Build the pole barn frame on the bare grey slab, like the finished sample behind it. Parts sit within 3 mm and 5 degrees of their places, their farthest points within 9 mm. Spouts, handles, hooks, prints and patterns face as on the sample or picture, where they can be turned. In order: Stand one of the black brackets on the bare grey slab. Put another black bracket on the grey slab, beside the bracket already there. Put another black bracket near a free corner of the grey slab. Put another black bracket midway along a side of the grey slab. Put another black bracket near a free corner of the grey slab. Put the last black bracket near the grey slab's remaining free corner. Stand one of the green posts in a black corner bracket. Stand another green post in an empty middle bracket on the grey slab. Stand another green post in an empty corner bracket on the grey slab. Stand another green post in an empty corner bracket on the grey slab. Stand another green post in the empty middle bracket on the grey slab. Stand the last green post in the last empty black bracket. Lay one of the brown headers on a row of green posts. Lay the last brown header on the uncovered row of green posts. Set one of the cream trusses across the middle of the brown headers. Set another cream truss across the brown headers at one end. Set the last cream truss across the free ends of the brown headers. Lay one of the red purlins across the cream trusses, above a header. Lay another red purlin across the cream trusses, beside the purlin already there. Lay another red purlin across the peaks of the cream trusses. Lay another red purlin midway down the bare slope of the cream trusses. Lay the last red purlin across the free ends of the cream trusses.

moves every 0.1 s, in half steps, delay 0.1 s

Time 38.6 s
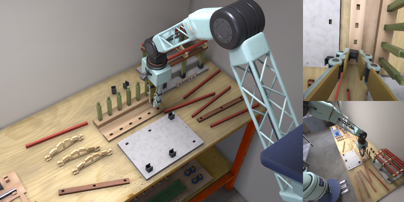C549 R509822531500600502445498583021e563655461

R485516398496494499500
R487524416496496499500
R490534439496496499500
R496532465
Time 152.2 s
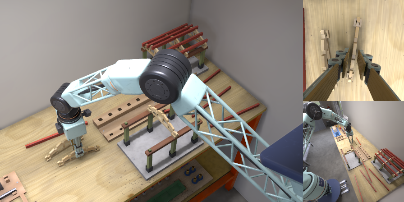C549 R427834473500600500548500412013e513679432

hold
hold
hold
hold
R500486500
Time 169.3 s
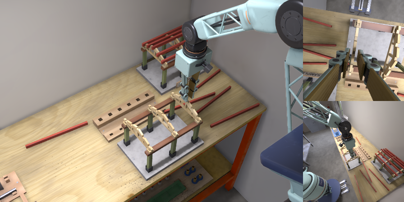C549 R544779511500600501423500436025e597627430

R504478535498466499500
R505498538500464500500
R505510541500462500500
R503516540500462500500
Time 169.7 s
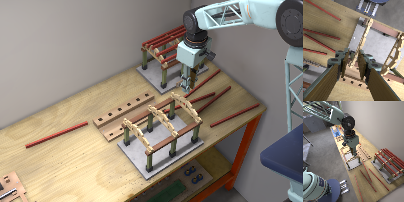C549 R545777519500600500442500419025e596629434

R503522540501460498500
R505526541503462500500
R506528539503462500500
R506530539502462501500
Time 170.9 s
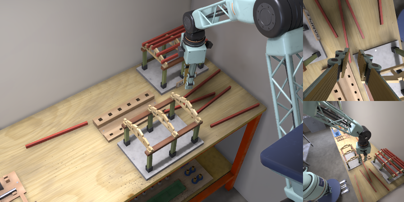C549 R548799544500600499524499403025e590644460

R506578539503464500500
R505594531503470500500
R503604520502482501500
R500600507503492502500
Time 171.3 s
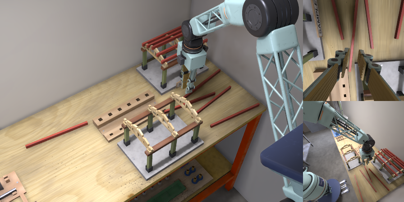C549 R549818551501600499544498410025e586654473

R499588502
R500564497504500501500
R501542498
R501522498
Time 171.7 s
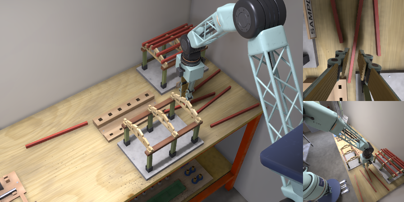C549 R549833551500600500546500411025e582660479

hold
hold
hold
hold
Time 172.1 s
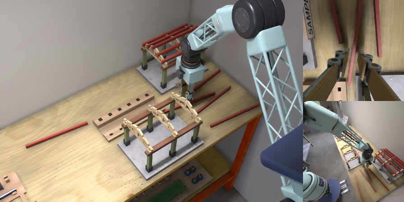C549 R549834551500600500545500411025e582661480

R498510499
R498520499
R498532499
R500534500
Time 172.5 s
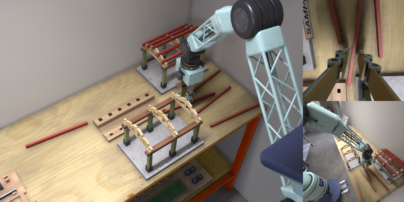C549 R549837551500600500545500411025e581663481

R500528500
R500518500
hold
hold
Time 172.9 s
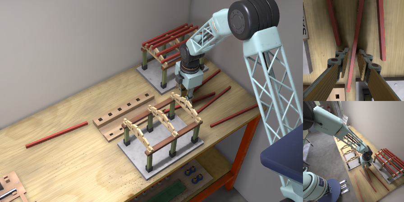C549 R549842551500600500545500411025e580665484

hold
R500500500500500500475
hold
hold
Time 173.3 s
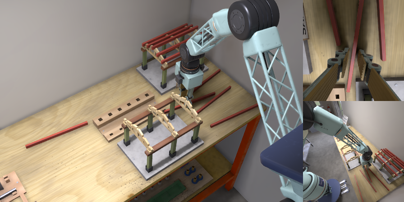C549 R549842551500600500545500411020e580665484

hold
hold
hold
hold
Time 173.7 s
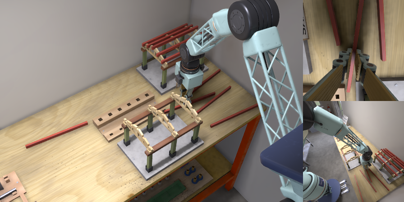C549 R549842551500600500545500411008e580665484

hold
R500484500
R500464500
R500434500
R500410500
R500390500
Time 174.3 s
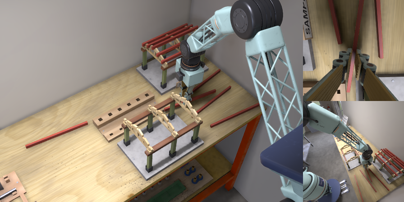C549 R549832551500600501545501411008e583658477

R500386500
R497388498
R493390493
R478396476497498498500
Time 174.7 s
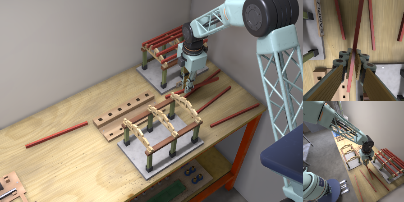C549 R548808550500600501545501411008e588647466

R461408459498496499500
R441424445498494499500
R432438434498494499500
R427450427497492500500
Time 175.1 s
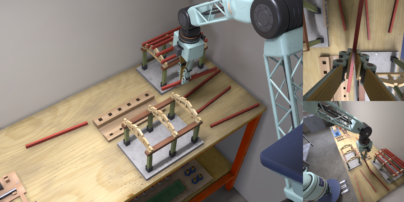C549 R539789541500600502548501412008e587640452

R425458423497492500500
R423466422497492500500
R420474422496492502500
R419480421496492502500
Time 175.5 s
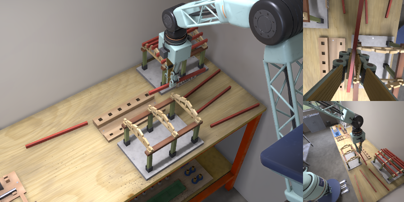C549 R523781525501600502553501415008e582636441

R419488421496492502500
R420502420497492500500
R426518424496492502500
R441540442498494503500
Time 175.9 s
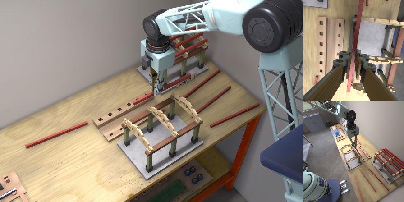C549 R507779509502600502558500418008e575635433

R463554463498496503500
R481550481
R495534494
R500514500
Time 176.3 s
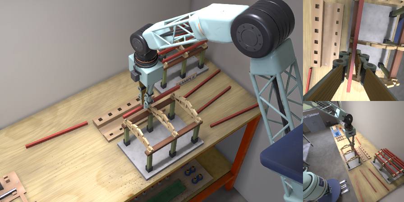C549 R499789502501600501560500420008e570638434

R500506500
hold
hold
R498504499
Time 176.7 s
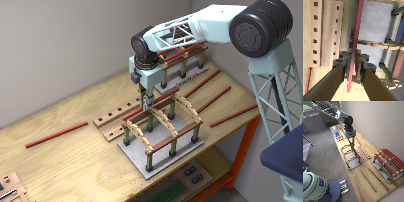C549 R499790502500600500560500420008e570638435

R497506500
R497508500
R498508499
R500510500
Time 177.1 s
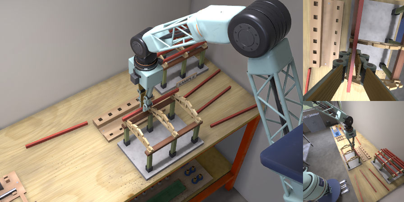C549 R499791501500600500560500420008e569638435

R500512500
R500512500
R500514500
R500514500
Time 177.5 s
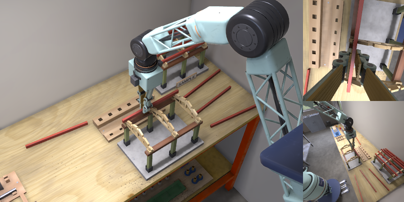C549 R499794501500600500560500420008e568639436

R500512500
R500506500
hold
hold
hold
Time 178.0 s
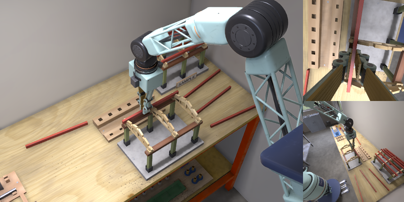C549 R499795501500600500560500420008e568639436

R500506500500498500514
hold
hold
hold
hold
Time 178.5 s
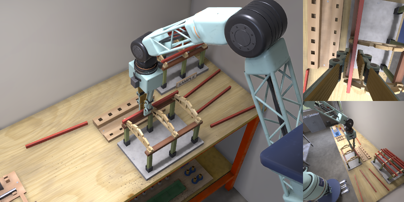C549 R499796501500600500560500420023e567640437

hold
R500492500
R500478500
R503456502
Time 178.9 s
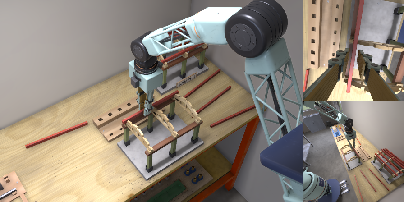C549 R499794501500600500560500420023e568639436

R510436507
R530432520500500500503
R557440534498498499500
R578462549
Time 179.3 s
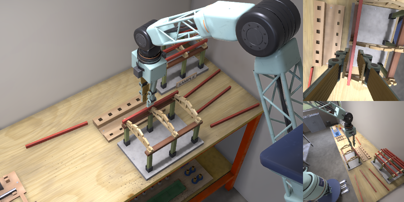C549 R505781505500600501561501421026e576634433

R591480559498496499500
R596498562501496498500
R597510563501496498500
R597516560
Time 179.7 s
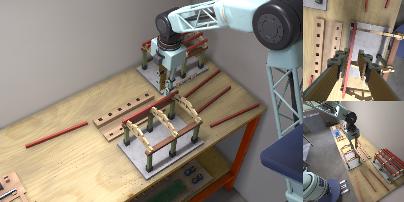C549 R524779518499600500563501422026e586633437

R597520560502496497500
R595522559
R595522559501496496500
R597524560501496496500
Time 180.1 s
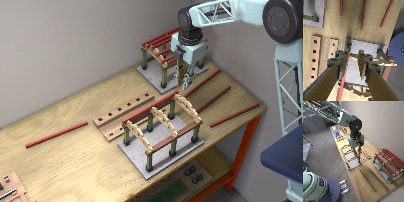C549 R545783530499600499565500424026e594634444

R594528561502496497500
R593532560
R591538559502498497500
R586550555502496497500
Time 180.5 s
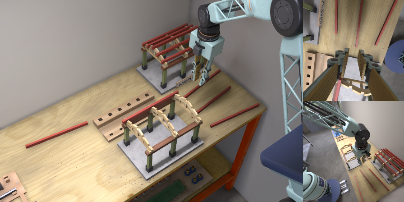C549 R564789543499600499567500426026e601637454

R578566549
R561582539
R540598527502498497500
R521610512
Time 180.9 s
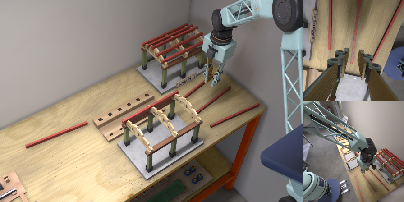C549 R578806551499600499568500427026e604644467

R508614503
R500606500
R498592499504500498500
R498568499
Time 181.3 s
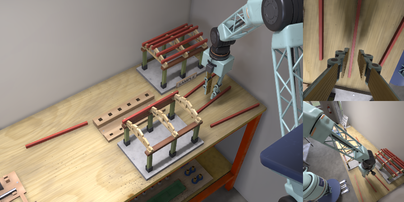C549 R579828552500600499568499427026e601654479

R498544499
R498524499
hold
hold
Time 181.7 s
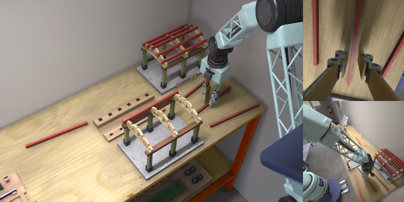C549 R579834552500600500568500427026e599657482

hold
R500510500
R498520499
R497532500
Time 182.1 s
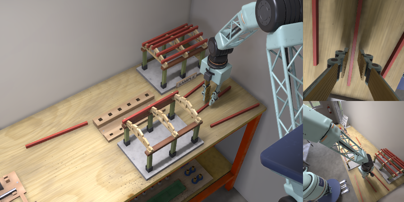C549 R578836552500600500568500427026e599657483

R498534499
R500528500
R500516500
R500508500
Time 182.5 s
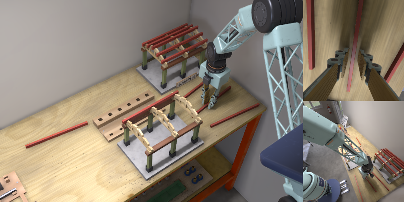C549 R578841552500600500568500427026e598661486

hold
hold
R500498500500500500474
hold
R500500500
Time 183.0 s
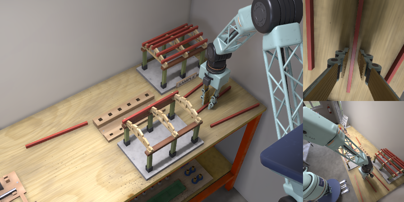C549 R578842552500600500568500427026e598661486

hold
hold
hold
hold
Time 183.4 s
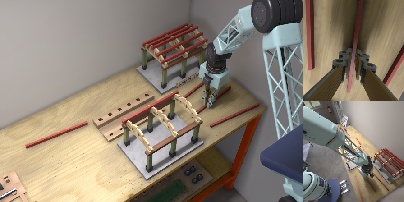C549 R578842552500600500568500427009e598661486

hold
R500486500
R500468500
R500438500
R500414500
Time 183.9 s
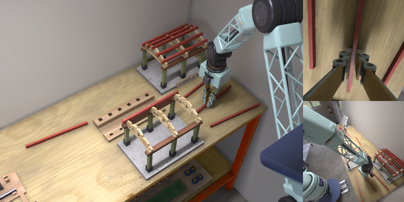C549 R578837551500600500568500427008e599657482

R500394500
R500390500
R500390500
R500390500
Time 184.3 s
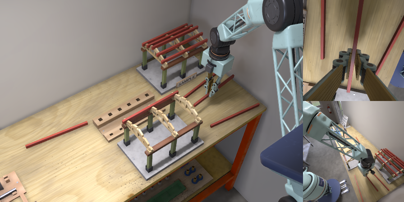C549 R578815551500600501568501427008e603646469

R495390496
R487396491
R466406475
R446420458498502499500
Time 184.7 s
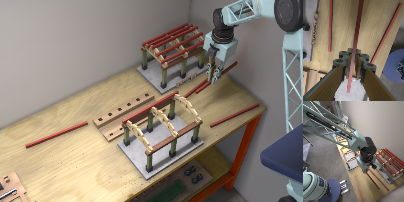C549 R576793550500600501568501427008e605638457

R431438445498504499500
R423452439
R418464436497502500500
R415472433496504502500
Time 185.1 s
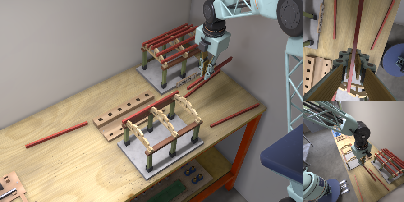C549 R562780539501600502567500426008e600632445

R414478431498504503500
R413484429498504503500
R413486429
R413486432496504502500
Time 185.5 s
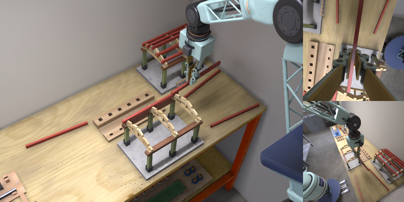C549 R544775524501600502565501424008e594629435

R412486431
R412488431498504503500
R412496431498504503500
R412504431498504503500
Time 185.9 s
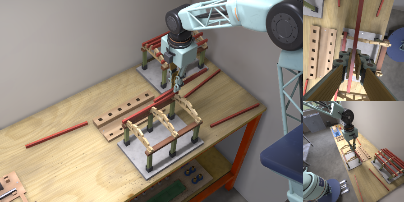C549 R526772510502600502562500422008e588629428

R415520433496504502500
R423534439496504502500
R440550454
R462556470
